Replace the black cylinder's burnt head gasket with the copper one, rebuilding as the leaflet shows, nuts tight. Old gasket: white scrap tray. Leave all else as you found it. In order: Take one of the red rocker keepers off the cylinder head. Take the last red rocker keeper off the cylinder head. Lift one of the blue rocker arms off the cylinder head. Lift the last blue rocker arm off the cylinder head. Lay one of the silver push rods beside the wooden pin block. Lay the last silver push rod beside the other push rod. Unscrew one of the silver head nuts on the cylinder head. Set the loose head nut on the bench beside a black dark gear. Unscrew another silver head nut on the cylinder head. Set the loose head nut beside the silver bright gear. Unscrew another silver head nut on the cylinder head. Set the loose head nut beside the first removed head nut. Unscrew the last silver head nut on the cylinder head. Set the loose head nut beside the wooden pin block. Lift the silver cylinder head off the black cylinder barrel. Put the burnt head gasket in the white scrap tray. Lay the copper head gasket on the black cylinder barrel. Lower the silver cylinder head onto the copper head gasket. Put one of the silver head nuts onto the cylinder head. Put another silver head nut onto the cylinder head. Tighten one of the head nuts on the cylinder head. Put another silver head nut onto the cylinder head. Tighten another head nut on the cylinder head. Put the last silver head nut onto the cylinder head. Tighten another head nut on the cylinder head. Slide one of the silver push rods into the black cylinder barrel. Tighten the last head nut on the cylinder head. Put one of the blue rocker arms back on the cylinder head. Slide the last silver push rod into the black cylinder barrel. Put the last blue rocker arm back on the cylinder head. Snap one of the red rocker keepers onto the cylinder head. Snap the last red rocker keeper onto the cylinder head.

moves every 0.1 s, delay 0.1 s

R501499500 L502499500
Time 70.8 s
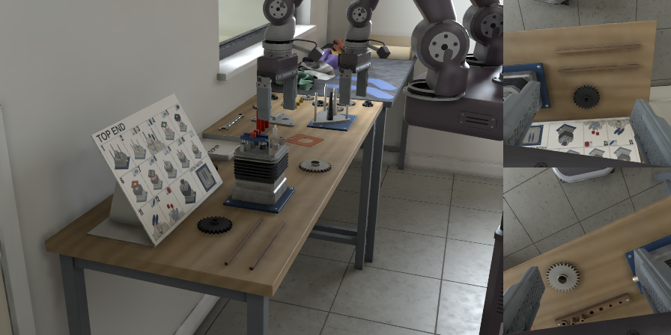C522 R570607649500600500442500418094e606490645 L514595572499600500443500418094e559485567

B504500503
B513500509
B525500518
R498501503 B537501526
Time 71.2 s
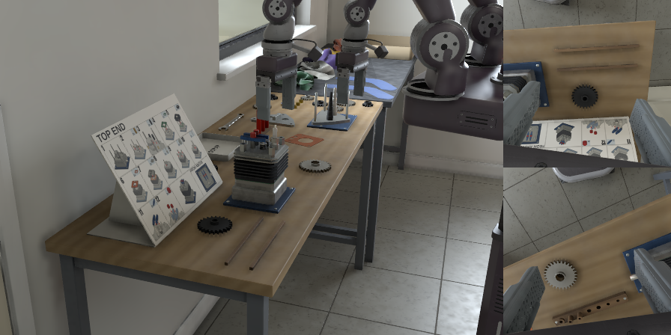C522 R567607649500600501444500417094e604491646 L513595571499600500444500417094e557485568

B547501532
B554501537
B557501540
B556502539
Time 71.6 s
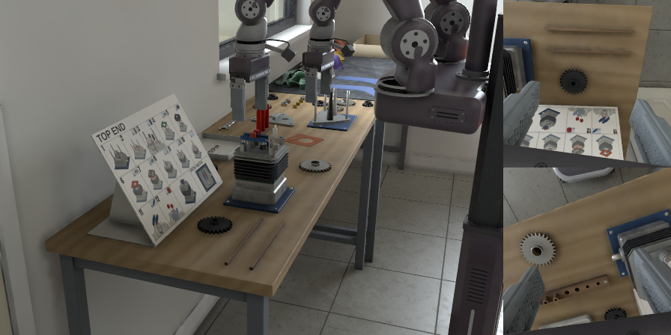C522 R543608654500600500452500412094e582491653 L496595571499600500453500412094e544485571

B553502537
B547501533
B538500527
B527500519
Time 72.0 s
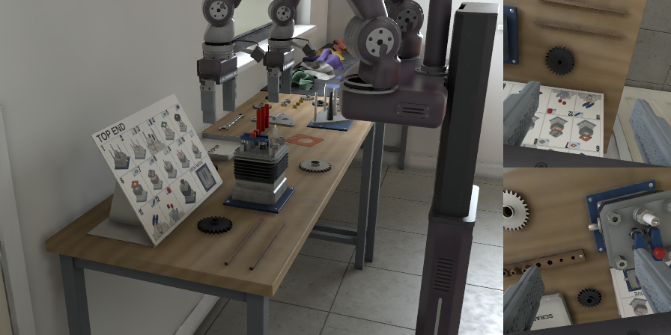C522 R518608655500600500462500407094e557490658 L480596567500600500463500407094e528485572

B514500510
hold
hold
hold
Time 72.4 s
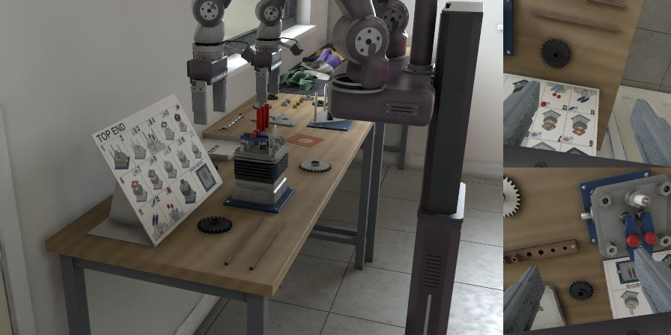C522 R512607655500600500465500406094e548490660 L477595566500600500465500406094e523485573

hold
hold
hold
hold
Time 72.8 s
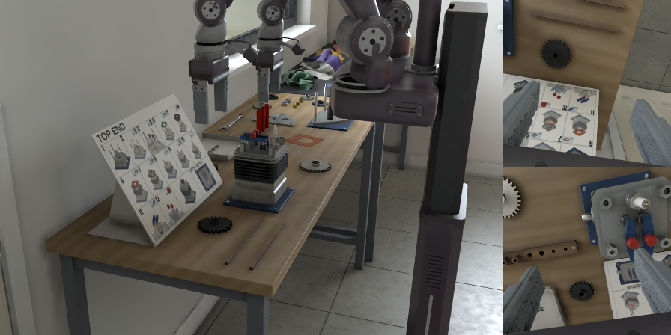C522 R512608655500600500465500406094e548491660 L477596566499600500465500406094e522485573

hold
hold
hold
L501500501
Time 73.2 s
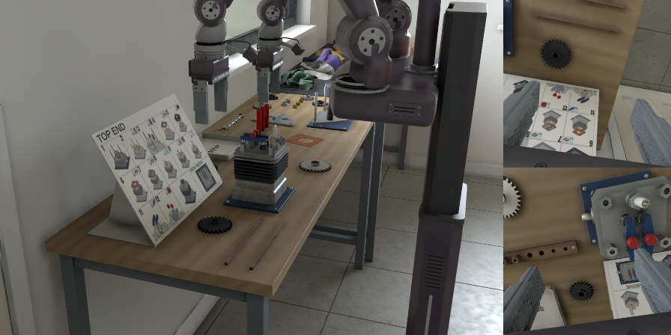C522 R512607655500600500465500406094e548490660 L477595566499600500465500406094e522485573

R500499501e503502501 L500503501e499504500
Re506503501 L501507501e500508500
Re509505502 L502510501e501512500
Re511507502 L502513500e501515500
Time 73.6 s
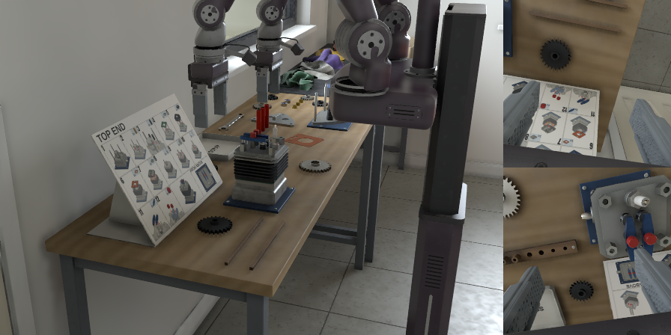C522 R512607655500600500465500406094e549491660 L477598566500600500465500406094e522487573

Re512509502 L502516500e500518500
Re513510502 L501517501e500519500
Re513510502 L501518501e500519500
Re512511502 L501517501e500519500
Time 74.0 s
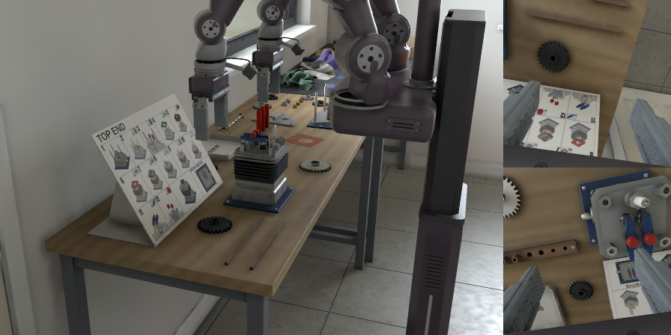C522 R512607655500600500465500406094e554495661 L477606566499600500465500406094e522494573

Re511511502 L501516500e501517500
Re509510502 L502514500e501515500
Re507508501 L502510501e500512500
R501500500e504506501 L501507501e500508500
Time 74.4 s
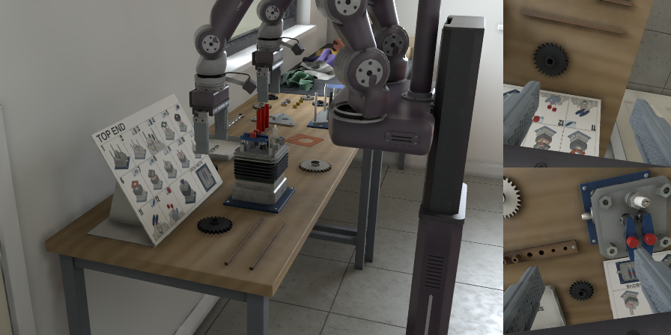C522 R512607655500600500465500406094e560499662 L477613566499600500465500406094e522502573

Re501504500
hold
hold
R501500500500498500500 L502499501500502500500
R499500496500486500500 L503499504500513500500
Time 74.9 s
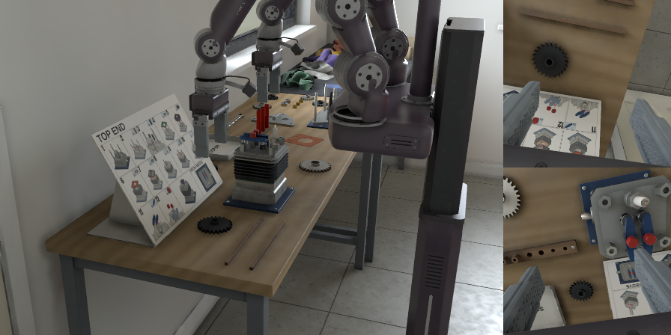C522 R512607655500600500465500406094e561501662 L477614566499600500465500406094e522504573

R496501491500473500460 L503498508500527500460
R493502485499461500460 L504497514500538500460
R490503481499453500460 L505496518500545500460
R490507480499450500472 L505498516500548500472
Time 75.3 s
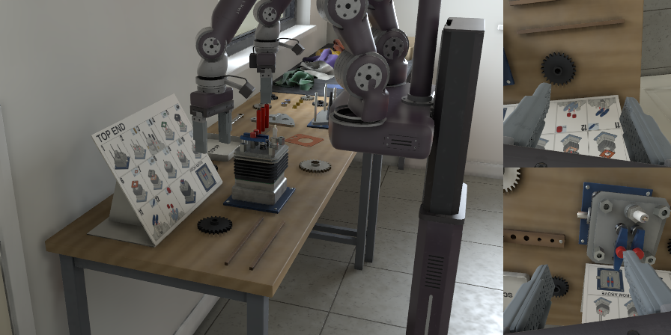C522 R510608651500600500502500400057e558502660 L478614569500600500434500425058e523504574

R490512480499450501500 L505500512500549500500
R491519483499451501500 L504500510501549500500
R493525488500453501500 L504501510501547500500
R497524493500461501500 L504501509500540500500
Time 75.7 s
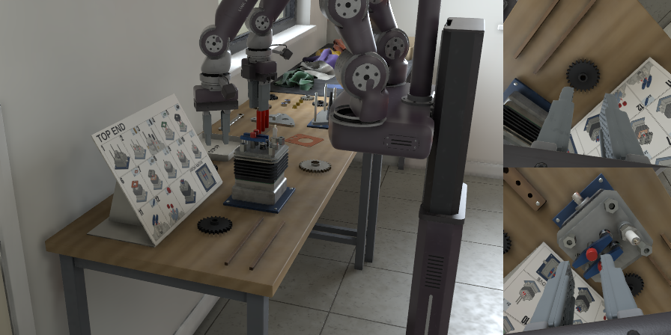C522 R504614643501600500570499428029e552507655 L479614575500600500401500489030e524503577

R500518498499472501500 L503501507500530500500
R501509500499485501500 L503500504500517500500
hold
hold
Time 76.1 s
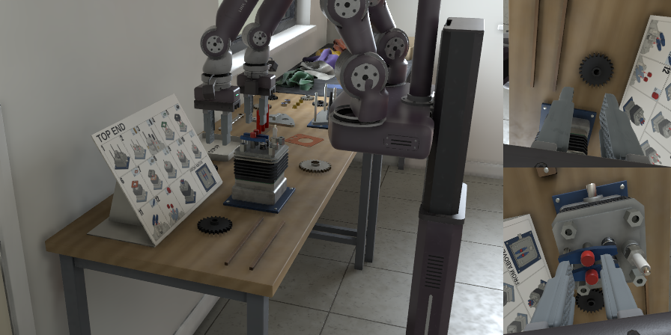C522 R503622641500600500594500465029e547511653 L480615578500600500406500535030e524503578

L501499500
hold
hold
R502499502 L502498501
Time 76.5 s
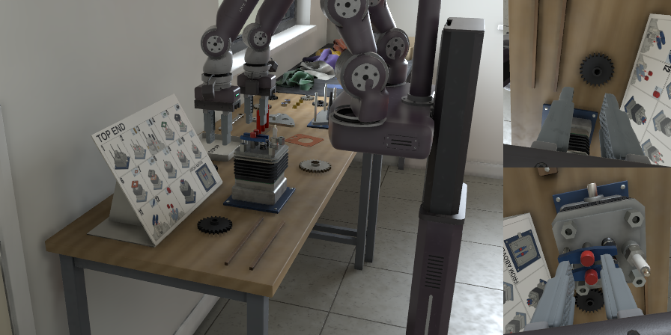C522 R503622640500600500594500465029e547511653 L480615578500600500406500535030e524503578

hold
hold
R502499501 L502499501
hold
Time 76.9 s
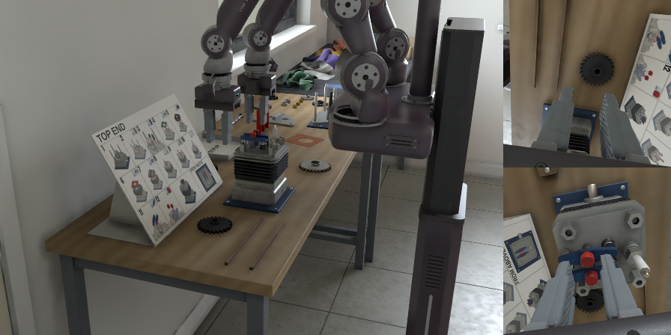C522 R503622641500600500594500465029e547511653 L480614578500600500406500535030e525503578

hold
R501509499
R501518499
R501517499500500500500
R501512500
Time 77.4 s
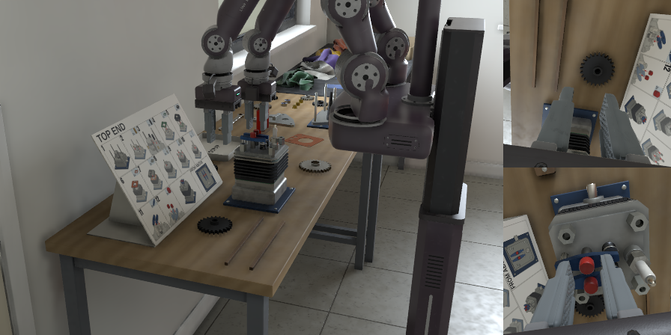C522 R503627640500600500594500465029e545513652 L480614578500600500406500535030e525503578

R502506501
hold
hold
R501499500
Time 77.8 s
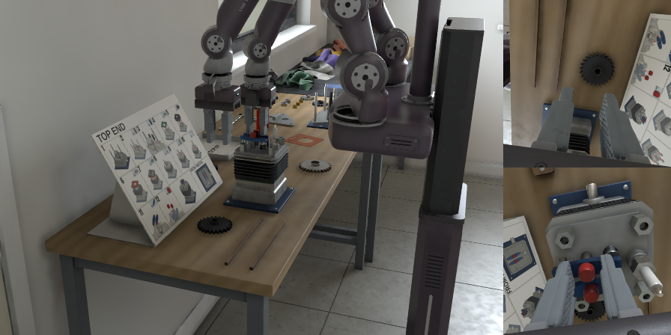C522 R503629640500600500594500465029e543515652 L480614578500600500406500535030e525503578

R501499500500500500470
hold
hold
hold
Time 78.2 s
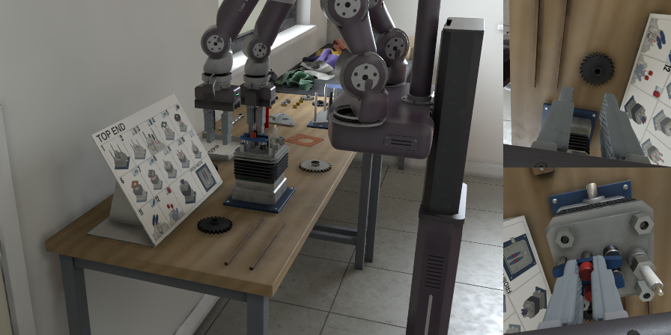C522 R503629640500600500594500465015e543515651 L480614578500600500406500535030e525503578

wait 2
R501493501 L506500514
R501487501 L511502529
R501482502 L515503540
R499483507 L517504546
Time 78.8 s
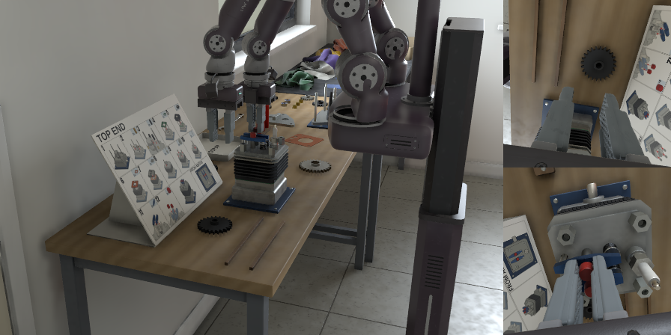C522 R503626640500600500594500465015e544514652 L482615584500600500406500535030e526503581

R493489521 L518504549
R486497535 L518504549
R483509541 L518504549
R483521542 L518504550
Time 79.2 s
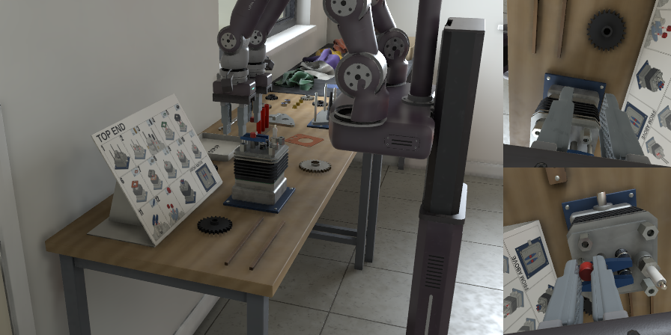C522 R500622649500600499594499465015e545512657 L490617604499600499406500535030e528503591

R484530540 L518504550
R485535536 L517504547
R486539531 L515504540
R487542527 L512503531
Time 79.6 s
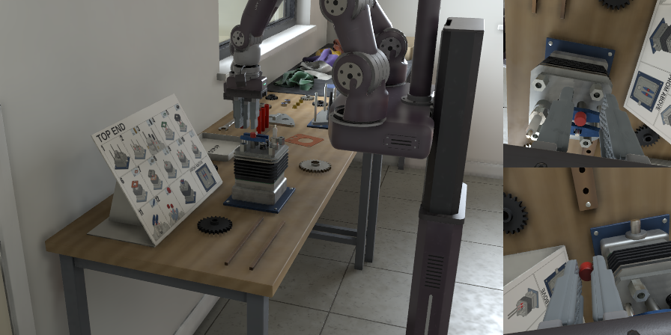C522 R493634666501600499594499465015e534521666 L498619625500600499406500535030e530505602

R488545522 L507501517
R488547518
R490549515 L501499500
R493548511
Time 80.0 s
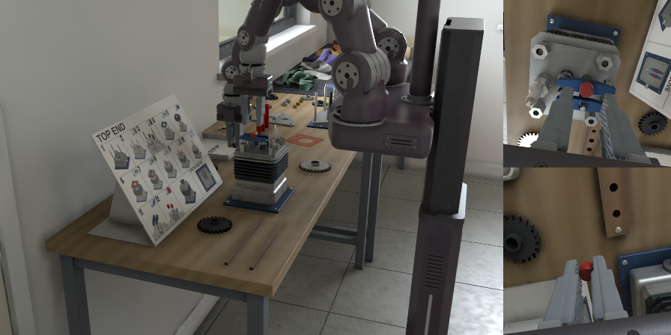C522 R487654677501600499594499465015e524538673 L501620634500600500406500535030e531506606

R496540507
R498530503
R500521501
R501515500
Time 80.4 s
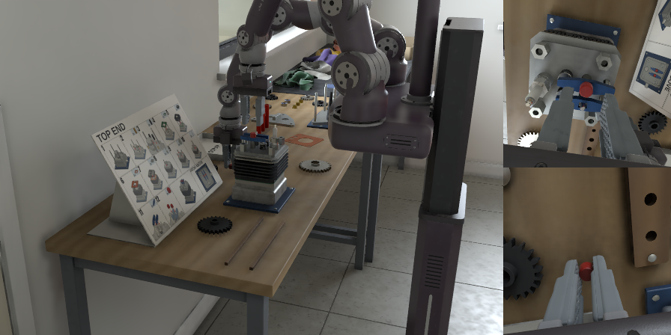C522 R485671681501600500594499465015e519554676 L501620634500600500406500535030e531506606

R501508499
hold
hold
hold
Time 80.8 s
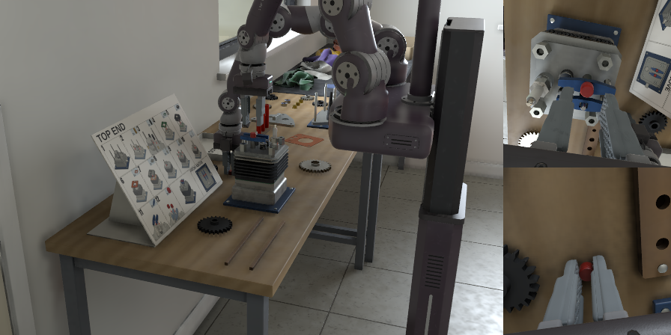C522 R484675681500600500594500465015e518557676 L501620634500600500406500535030e531506606

hold
hold
L500499499
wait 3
R501501499500500500511 L502511500
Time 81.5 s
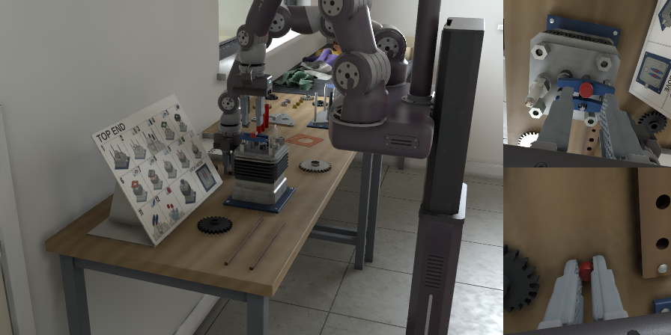C522 R484675681500600500594500465015e518557676 L501620633500600500406500535030e531506606

R501499499 L502522501
R501486499 L501521501
R502470500 L501514500
R506458499 L502506499
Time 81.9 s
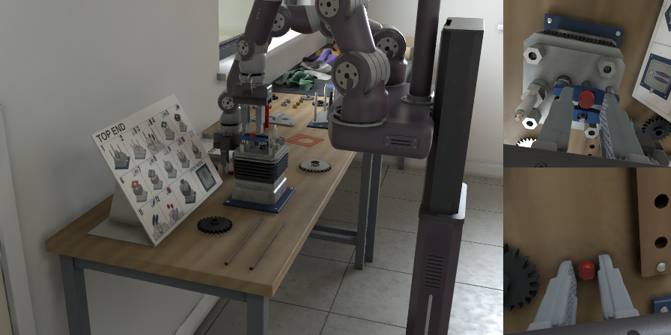C522 R484673681500600500594500465026e518555676 L501627634500600500406500535030e527510610

R511452498 L503501499500500500470
R514449497
R517449497500500499540 L501499500
R519449497500500499540
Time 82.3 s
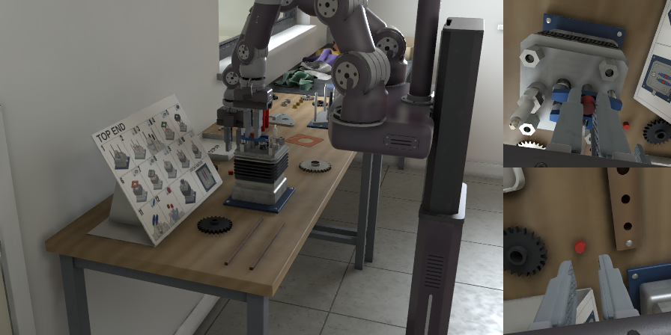C522 R488653680499600500594500465026e525537675 L501629634500600500406500535015e526511611

R519449497500500499540
R520450497500500499519
R520452497
R518458498
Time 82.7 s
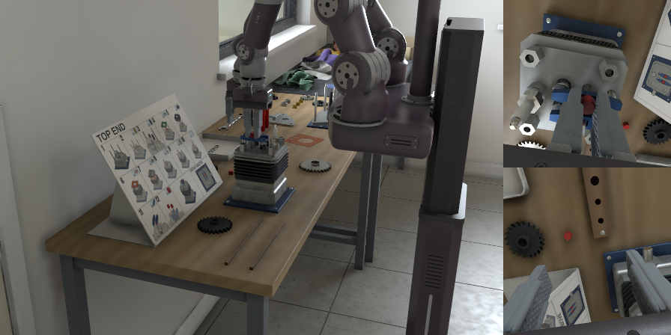C522 R496631679499600500594501465078e538519673 L501629634500600500406500535015e526511611

R514467498
R508482499
hold
hold
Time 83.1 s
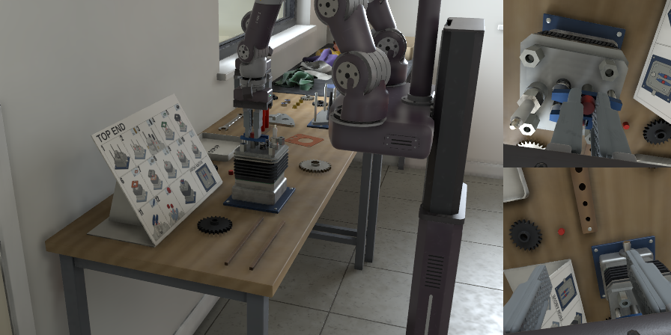C522 R502618678500600500594500465078e548509672 L501629634500600500406500535015e526511611

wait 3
R501499499
hold
R501499499
R501499499
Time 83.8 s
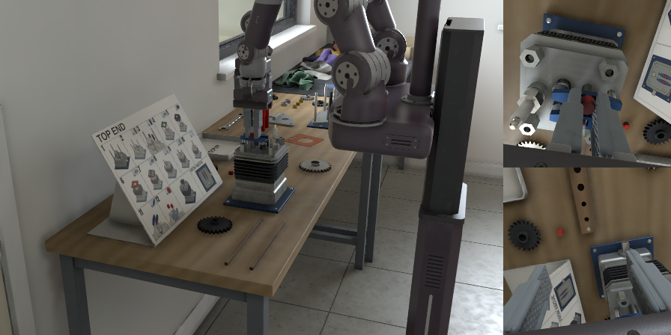C522 R501618678500600500594500465078e548509672 L501629634500600500406500535015e526511611

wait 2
L502492501
R501499498 L501485500
R503500486 L501481498
R505502473 L501484493
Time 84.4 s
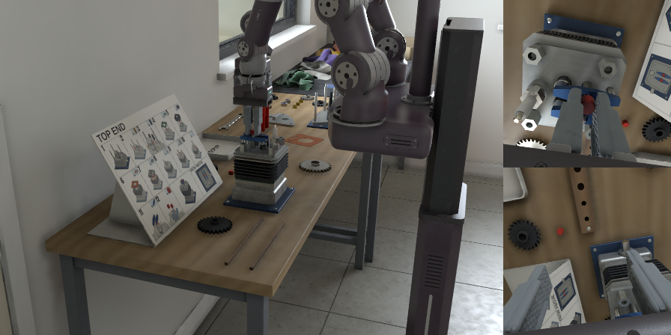C522 R501618677501600500594500465078e548509672 L501626634500600500406500535015e528509609

R506503461 L497494478
R505503454 L493507464
R505503451 L491522459
R505503452 L492533460
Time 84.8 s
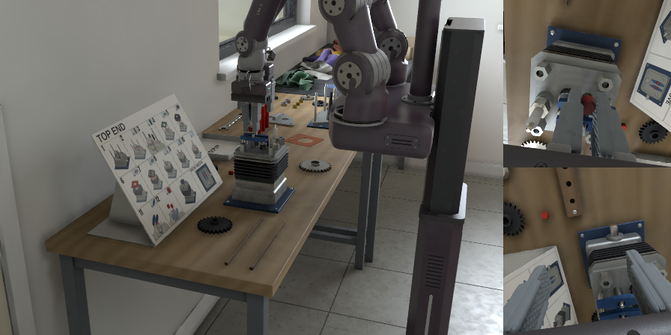C522 R503619662500600501594500465078e548509664 L499624625501600501406500535015e528507604

R505503460 L494540465e465523496
R504502470 L496544470e462529497
R503501484 L498548477e462536499
L499551483e462543502
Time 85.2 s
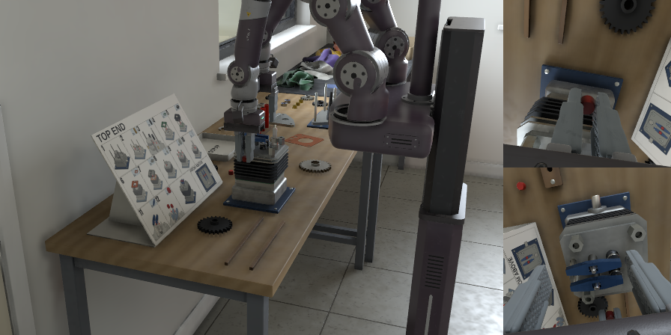C522 R504621644500600501594500465078e548510655 L495641610501600500406501535015e513517601

L500552489
Re500500501 L501552493e467549506
L501544496e476543505
L501533497e484534503
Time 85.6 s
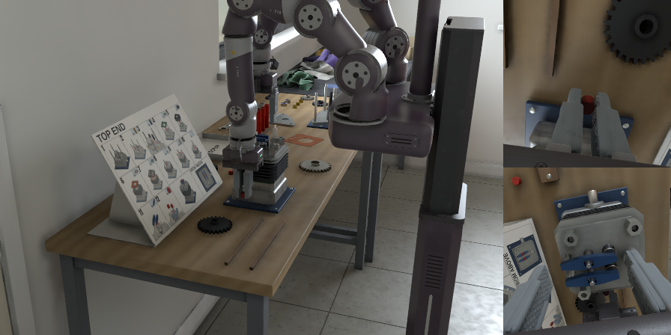C522 R504621643500600500594500465078e548510654 L494664604501600500406501535015e498537603

L502522499
L502515500
L501508501
R501499500
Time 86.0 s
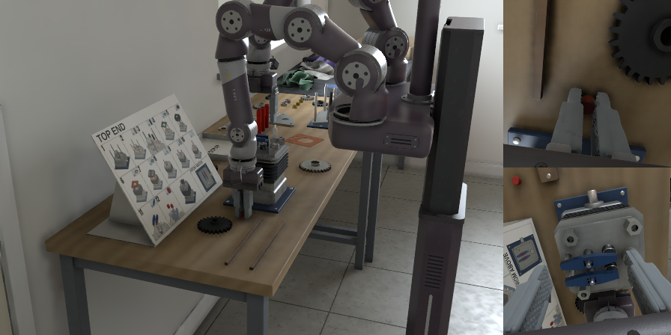C522 R504621643500600500594500465078e548511654 L494675603500600500406501535015e493548604

L501500500
hold
hold
hold
R500509498 L501500500500500500511
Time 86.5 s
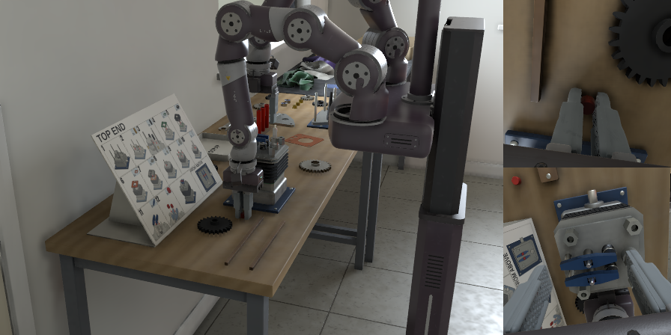C522 R504621643500600500594500465078e548511654 L494675603500600500406500535015e493548604

R500518497 L501498500
R500520498 L501486500
R501517500 L500472499
R502512501 L498461495
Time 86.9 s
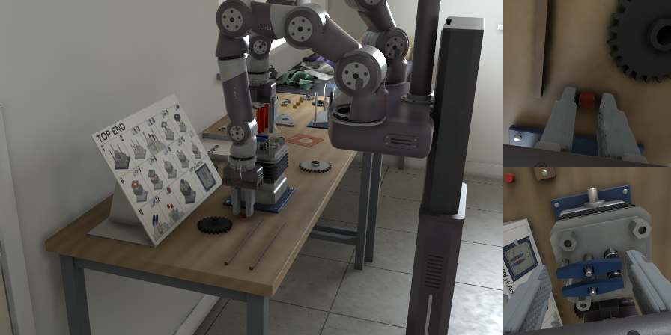C522 R503628642501600500594499465078e544514653 L494671603500600500406500535026e493546604

R502509501 L496453491500500500540
L494450490500500500540
R501501500500500501460 L494449492500500500522
R501500500500500501460 L495449496
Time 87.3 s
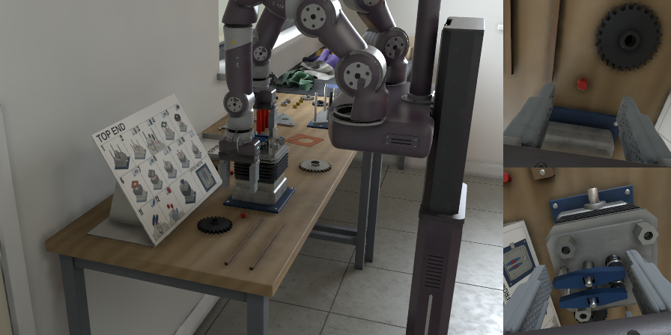C522 R504631642500600500594500465075e542517652 L492651600499600500406499535078e501528597

R502499500500500500490 L496449500
R502499501500500500490 L497448503
R501499501500500500490 L498449505
L499457506
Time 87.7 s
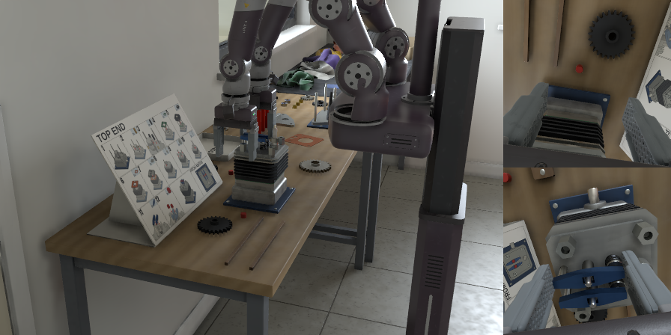C522 R504631642500600500594500465071e542517652 L490629600499600500406499535078e515510592

L500467506
L501481504
hold
hold
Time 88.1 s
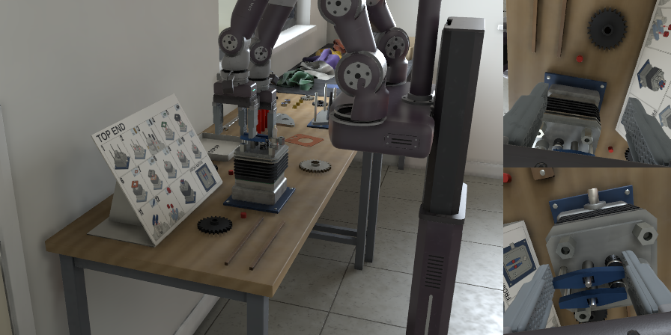C522 R504631642500600500594500465071e542517652 L490617602499600500406499535078e526502590

hold
R501491500 L501499500
R502483501 L502499502
R506481509 L505500512
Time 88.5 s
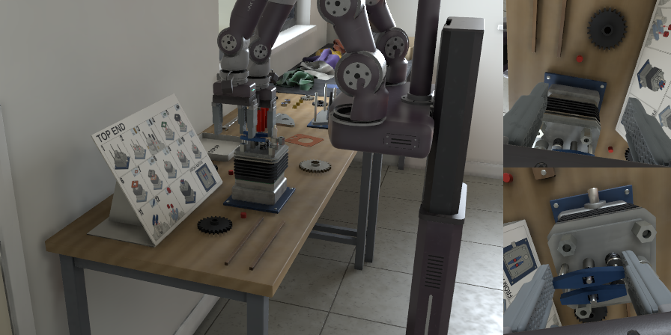C522 R504629642500600500594500465071e543516652 L489618602500600500406500535078e526502590

R510483519 L509501523
R517487533 L513502534
R523492543 L515503541
R527501545 L515504543
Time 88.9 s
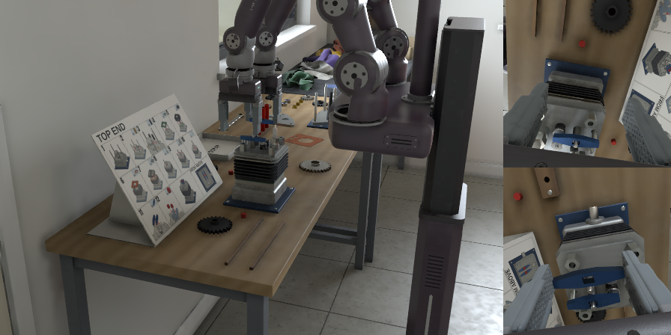C522 R509623652500600500594500465071e549510658 L493619613500600500406500535078e527503595

R529510542 L515504541
R528524533 L513503534
R526536523 L510502525
R522544511 L505501513
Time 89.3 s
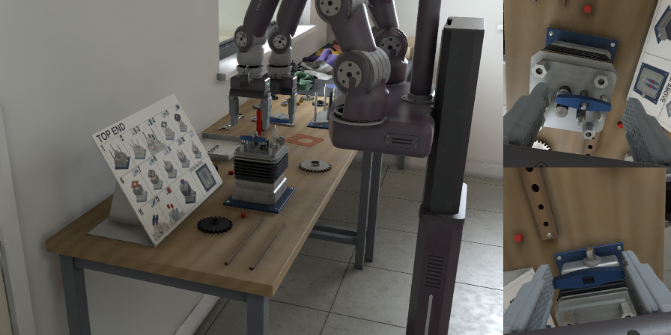C522 R521630668500600499594500465071e551509667 L499620629499600500406500535078e529505604

R519547502 L502500503
R517549494
R515549488
R512548485500500501500
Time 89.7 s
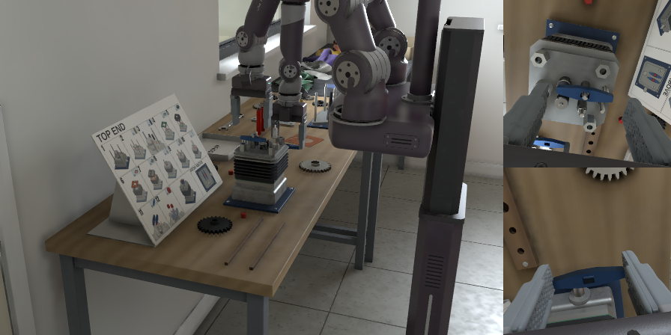C522 R529651668501600500594499465071e539523668 L500621631500600500406500535078e529505606

R509547485
R507539488
R504529493 L501499500
R502521497
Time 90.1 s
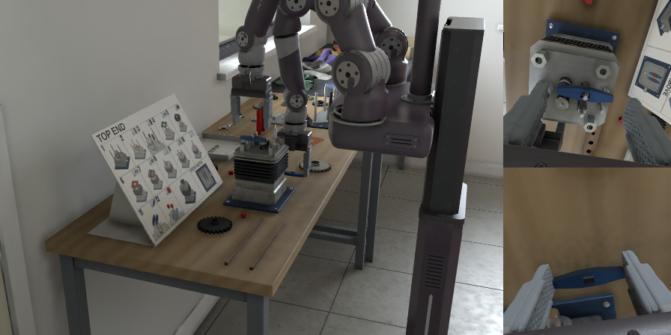C522 R532670663500600500594500465071e529542662 L500621631500600500406500535078e529505606

R502515499
R502507499
hold
hold
L502509501
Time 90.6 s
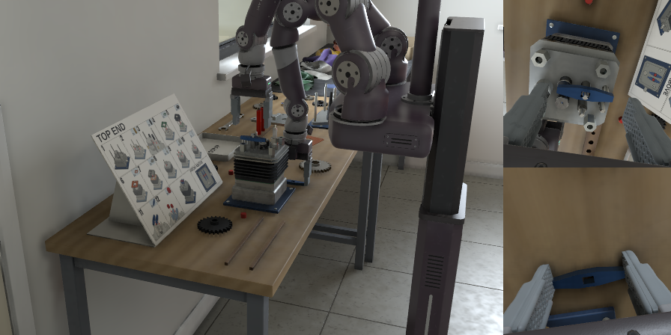C522 R532675662500600500594500465071e527549661 L500620631500600500406500535078e529505606

L502519502
L501520502
L501516501500500500500
L501512500
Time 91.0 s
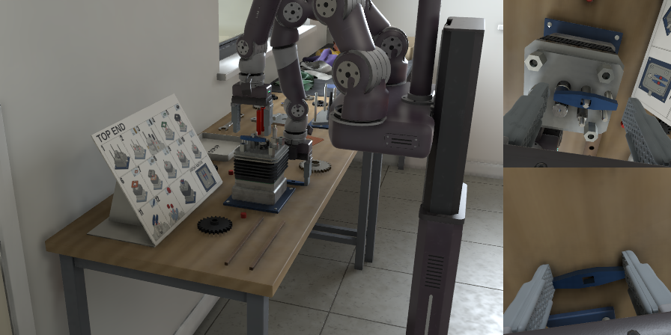C522 R532675662500600500594500465071e527549661 L500627632500600500406500535078e526509609

L501509500
L501505500
hold
hold
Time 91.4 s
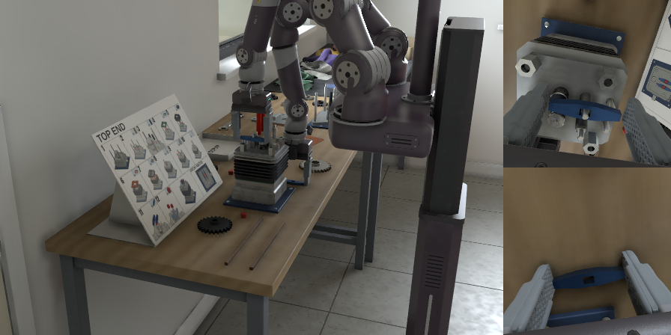C522 R532675662500600500594500465071e527549661 L500631632500600500406500535078e523512612

L501499499500500500460
L501499499500500500460
L501499500500500500460
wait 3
L501499500500500500490
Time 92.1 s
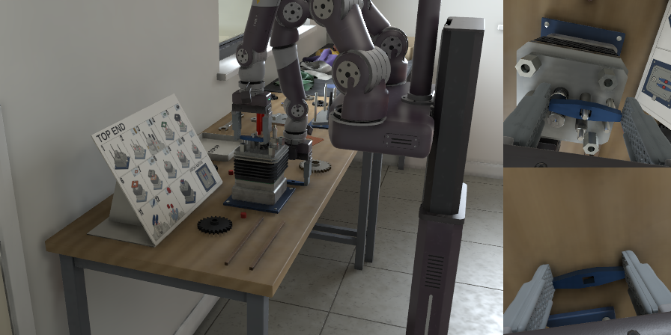C522 R532675662500600500594500465071e527549661 L500631632500600500406500535071e523512612

L501499500500500500490
L501499500500500500490
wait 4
L501491499
L500483498
R501501500 L493482494
